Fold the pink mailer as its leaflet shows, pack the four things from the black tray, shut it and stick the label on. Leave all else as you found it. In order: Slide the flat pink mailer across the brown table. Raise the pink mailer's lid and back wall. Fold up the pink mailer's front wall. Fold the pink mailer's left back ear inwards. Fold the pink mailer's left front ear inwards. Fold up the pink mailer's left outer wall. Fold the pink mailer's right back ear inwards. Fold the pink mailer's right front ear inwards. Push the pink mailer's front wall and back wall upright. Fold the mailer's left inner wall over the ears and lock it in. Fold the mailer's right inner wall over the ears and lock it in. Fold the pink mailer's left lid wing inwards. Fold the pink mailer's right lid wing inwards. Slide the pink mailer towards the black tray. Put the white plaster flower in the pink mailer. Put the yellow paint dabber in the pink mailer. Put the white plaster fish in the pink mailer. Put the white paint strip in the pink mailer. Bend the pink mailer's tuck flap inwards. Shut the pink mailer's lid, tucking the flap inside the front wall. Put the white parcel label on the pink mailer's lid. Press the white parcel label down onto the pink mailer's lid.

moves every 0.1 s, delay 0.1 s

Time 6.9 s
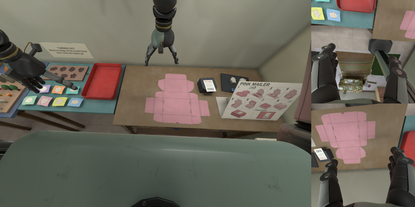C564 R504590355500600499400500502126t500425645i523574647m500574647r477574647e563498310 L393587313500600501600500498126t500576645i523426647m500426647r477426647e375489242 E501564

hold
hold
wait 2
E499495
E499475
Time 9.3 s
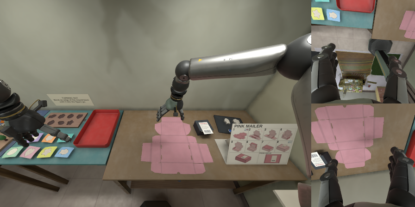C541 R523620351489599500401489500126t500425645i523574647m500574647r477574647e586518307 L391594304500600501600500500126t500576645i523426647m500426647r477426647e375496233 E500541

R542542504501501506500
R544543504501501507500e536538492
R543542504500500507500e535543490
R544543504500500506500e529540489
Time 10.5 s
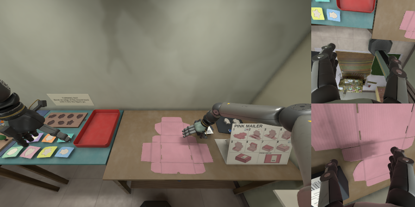C541 R570677357469595500405469502126t500425645i523574647m500574647r477574647e613561299 L391594304500600501600500500126t500576645i523426647m500426647r477426647e375496233 E500541

hold
hold
hold
L500500501501498499500
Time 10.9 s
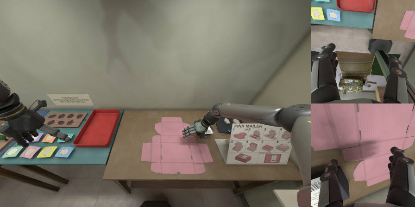C541 R570677358469595501405469501126t500425645i523574647m500574647r477574647e613561300 L391594304500600501600500500126t500576645i523426647m500426647r477426647e375496233 E500541

R500499499 L499501502501495499500
L497503502502492498500
L497504503503490497500e489512499
L496505504503488496500e487516499
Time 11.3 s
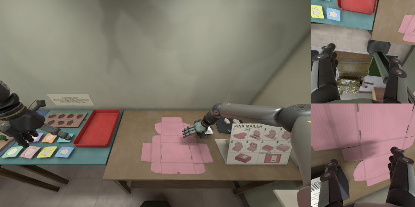C541 R570677358469595501405469501126t500425645i523574647m500574647r477574647e613561300 L391595305502600503600497509126t500576645i523426647m500426647r477426647e372500232 E500541

L495507505502486495500e487518500
L495509507503484494500e487521500
L496511509503481494500e484525499
L497512509502479493500e484528501
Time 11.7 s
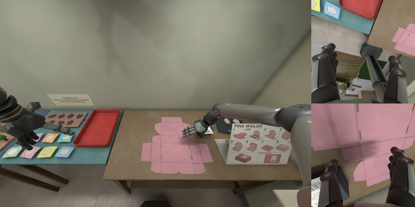C541 R570677358469595501405469501126t500425645i523574647m500574647r477574647e613561300 L389599309509599508594488531126t500576645i523426647m500426647r477426647e366509231 E500541

L497515510502478491500e484531501
L498517511501477490500e484535502
L501519512500475490500e485538505
L504522513498474489500e486541507
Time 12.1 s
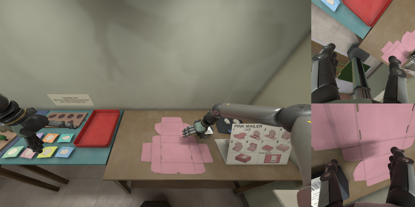C541 R570677358469595501405469501126t500425645i523574647m500574647r477574647e613561300 L388605314518597514579477557126t500576645i523426647m500426647r477426647e360520231 E500541

L507525515497474488500e488544511
L510526516496474488500e490546512
L515528516495473488500e494549516
L519529517493474487500e496550518
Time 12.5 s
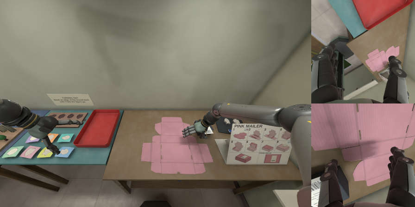C541 R570677358469595501405469501126t500425645i523574647m500574647r477574647e613561300 L391615321529594519545469584126t500576645i523426647m500426647r477426647e355538234 E500541

L525530519492475486500e499552522
L530530519490475487500e503551526
L537530520488476488500e508549529
L542527521488478488500
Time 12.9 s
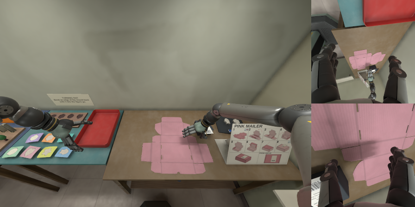C541 R570677358469595501405469501126t500425645i523574647m500574647r477574647e614561300 L403630331542589521497478598126t500576645i523426647m500426647r477426647e356564246 E500541

L547527520486479488500
L552528520484479488500e522543538
L557531520482478489500e525534541
L561533518479478489500e529530543
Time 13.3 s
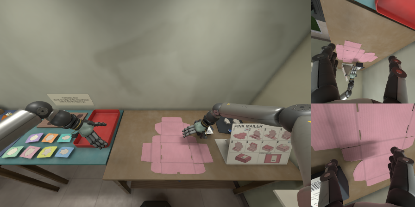C541 R570677357469595501405469501126t500425645i523574647m500574647r477574647e613561299 L424644340552584516464504593126t500576645i523426647m500426647r477426647e364582262 E500541

L563532516479480491500e533527543
L564530514479481494500e536522543
L561527510480483497500e538515542
L559524508481484500500e540510541
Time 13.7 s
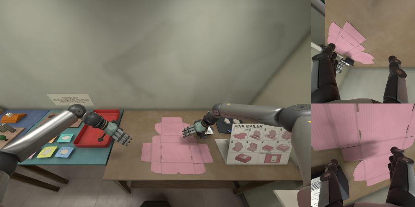C541 R570677357469595501405469501126t500425645i523574647m500574647r477574647e613561299 L449657347558581507443535575126t500576645i523426647m500426647r477426647e375590275 E500541

L558522507482485502500e542506540
L553519505484486504500e542502537
L548516505486486506500e541498533
L543514504488487507500e541495530
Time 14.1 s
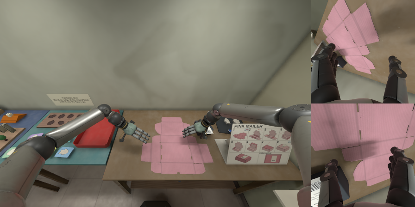C541 R570677357469595501405469501126t500425645i523574647m500574647r477574647e613561299 L477668350556583496426551545126t500576645i523426647m500426647r477426647e397593295 E500541

L537512504491488508500e539492527
L533510505493489508500e538491524
L527508505495489508500e536492520
L524506506496489508500e535489518
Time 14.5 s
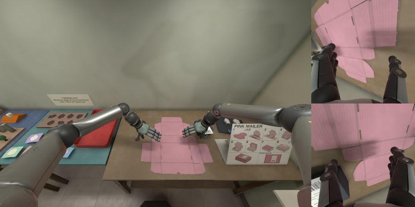C541 R570677357469595501405469501126t500425645i523574647m500574647r477574647e613561299 L491673353548588494416548526126t500576645i523426647m500426647r477426647e409590304 E500541

L519504507497491508500e533488515
L515503507499492507500e529490512
L513501506500492506500e525491510
L510500505500493505500e521492508
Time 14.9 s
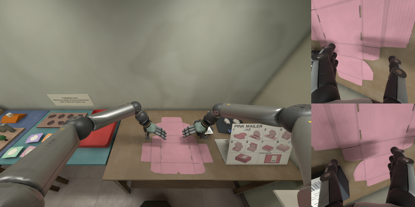C541 R570678357469595501405469501126t500425645i523574647m500574647r477574647e613561299 L500676356537593496408537509126t500576645i523426647m500426647r477426647e424585311 E500541

L507500505500495504500e519493506
L505499504501496503500e514494504
L503499503501497502500
L501499500
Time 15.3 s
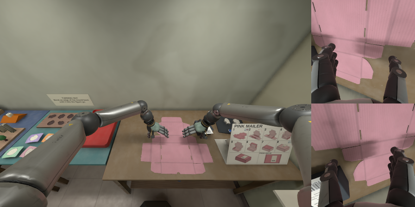C541 R570677357469595501405469501126t500425645i523574647m500574647r477574647e613561299 L504676359532595499405532502126t500576645i523426647m500426647r477426647e429582313 E500541

L500499499500499501500
hold
hold
hold
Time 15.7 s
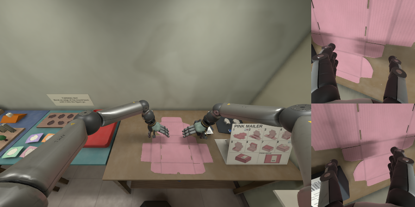C541 R570677357469595501405469501126t500425645i523574647m500574647r477574647e613561299 L504676359531595499405531501126t500576645i523426647m500426647r477426647e430582313 E500541

hold
hold
L498498497
hold
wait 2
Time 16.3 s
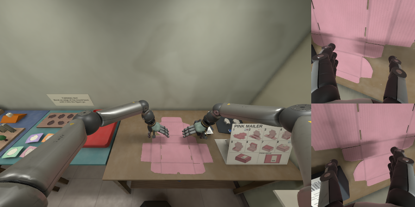C541 R570677357469595501405469501126t500425645i523574647m500574647r477574647e613561299 L504676359531595499405531501126t500576645i523426647m500426647r477426647e429582313 E500541

R499515498 L500516498
R499530498 L500531497501501499500
R499529498 L500529497
R499518499 L500518499
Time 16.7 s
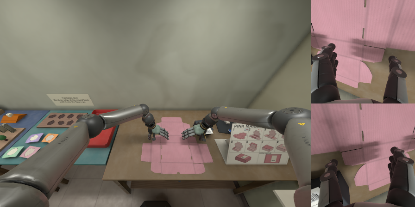C541 R570686357469595500405469501126t500425645i523574647m500574647r477574647e611565300 L504685359531595499405531502126t500576645i523426647m500426647r477426647e432586312 E500541

R499510499 L499510499
R500507498 L499507498
R499503498 L499503498
hold
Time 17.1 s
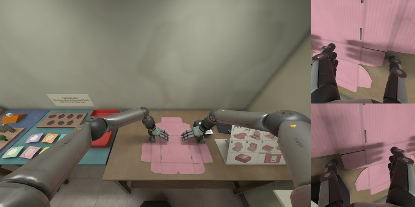C541 R570690357469595501405469501126t500424645i523574647m500574647r477574647e609569301 L505689359531595500405531502126t500576645i523426647m500426647r477426647e434589311 E500541

hold
R497502493 L500502493
R494501487 L500501487
R488501482 L494501482
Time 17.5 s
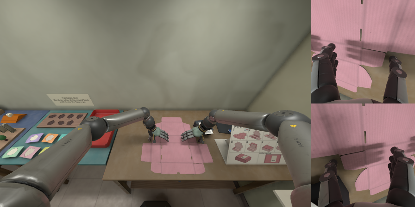C541 R569690356470595501405470501126t500423644i523574647m500574647r477574647e609569301 L505689357530595500405530502126t500577644i523426647m500426647r477426647e434589311 E500541

R481501480t500502501 L487501480
R474501478e500501500 L477501478499499499500t500499501
R469501478t500505502 L471501477
R467501478t500506503 L468501477e463500490
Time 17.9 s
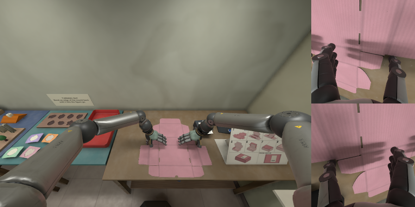C541 R561691348470596501404470501126t500420643i523574647m500574647r477574647e610569300 L498689350530595500405530502126t500575645i523426647m500426647r477426647e424590309 E500541

R468501477t500507503 L468502477e464499489
R468501477499499502500t500508503 L468502477499499499500t500501499e465500487
R468501478 L468502477e466500485
R467501477t500509504 L467502476t500502498
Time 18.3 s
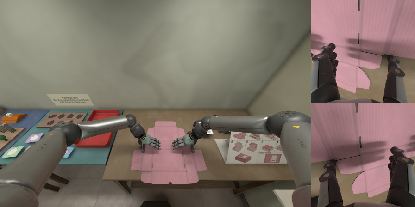C541 R548690340471596500404471500126t500421643i523574647m500574647r477574647e610569300 L486689341530595500405530501126t500573646i523426647m500426647r477426647e409589305 E500541

R467501477 L467502476t500503498
R468501477t500509504 L468502476t500504498
R469501477500500502500 L469502477
R474502478t500509503e492506504 L475501478t500504498
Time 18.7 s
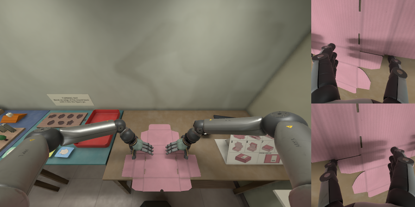C541 R534690330471596500404471500126t500424645i523574647m500574647r477574647e606572302 L472689331530595500405530501126t500574645i523426647m500426647r477426647e392588295 E500541

R480502479 L481501479
R488502479 L489501480t500503499
R495502481 L495501482
R499502487 L499501488
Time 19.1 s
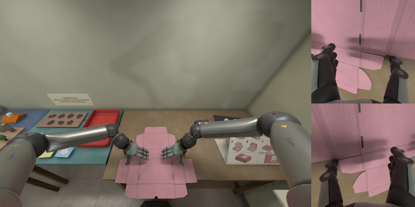C541 R529690323471596501404471499126t500426645i523574647m500574647r477574647e605572303 L467689324531595500405531501126t500577644i523426647m500426647r477426647e387588291 E500541

Rt500505502
Rt500503502 Lt500499501
hold
R499502496t500502501 L499500498500499499500t500495502i500502500m500502500r500502500
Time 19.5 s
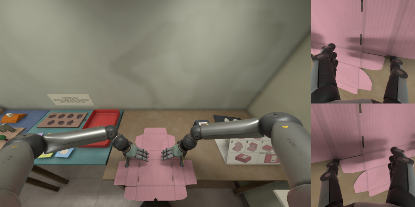C541 R529690322471596501404471499126t500428646i523574647m500574647r477574647e606573303 L467689323530595500405530501126t500579644i523426647m500426647r477426647e386588290 E500541

R499498495500501502500t500501500 L498495501500498498500t500492501i500505500m500505500r500505500
R497493491501502500500t500501500 L496490506501496495500t500489501i500508500m500508500r500508500
R493493480504504496500t500498499 L490490517503490489500t500488500i500510500m500510500r500510500
R489497467506505492500t500496499 L483493525505485484500t500490500i500510500m500510500r500510500
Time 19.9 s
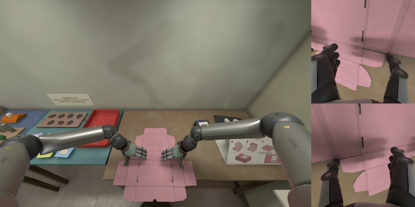C541 R528688319472596503404472501126t500429647i523574647m500574647r477574647e606572302 L465686325535594503406535497118t500569645i523433647m500433647r477433647e383587288 E500541

R486501457508506490500t500496499e477511511 L478495532506482481500t500492500i500510500m500510500r500510500e476498471
R485503453510507488500 L477496536507480479500t500494500i500510500m500510500r500510500e481501472
R485505454510507487500t500499499 L477497537508479478500t500494500i500511500m500511500r500511500e486507473
R486506457509507488500 L477498537508479478500t500493500i500511500m500511500r500511500
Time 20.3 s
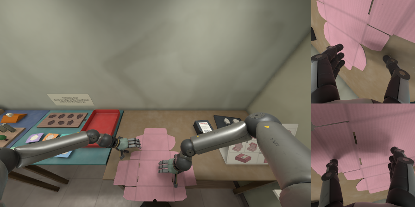C541 R523689301489598516401487508126t500425646i523574647m500574647r477574647e597578307 L457685340557579524424561477096t500560646i523446647m500446647r477446647e374587276 E500541

R489507468507505492500 L477498538508479478500t500492500i500511500m500511500r500511500
R494508481505503495500 L479498534508480479500t500492500i500504500m500504500r500504500
R499509491 L489498520505487487500t500491500i500505500m500505500r500505500
R501509496 L498498506t500491499
